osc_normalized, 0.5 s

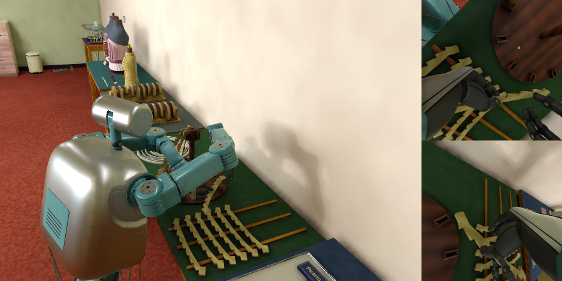R 580 -125 148, -35 15 -92, 39 -87 -29, 38, tips 15 21 124, 21 74 125, 4 73 125. L 490 -149 125, 90 -26 -35, 30 -23 93, 3, tips 15 -36 125, 22 -53 126, 4 -55 125. Base. Camera -361 -962 950, 65 62 -44, 71 -71 4

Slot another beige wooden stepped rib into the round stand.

[-0.008, -0.104, 0.000, -0.003, -0.089, 0.137, 0.35, 0.004, 0.013, -0.001, 0.000, 0.000, 0.000, 0.000, 0.004, 0.002, -0.100, 0.180, 0.117, -0.291, 0.130, 0.264, 1.00, 0.000, 0.000, 0.000, 0.000, 0.000, 0.000, 0.000, 0.000, 0.000, 0.000, 0.000, 0.000]
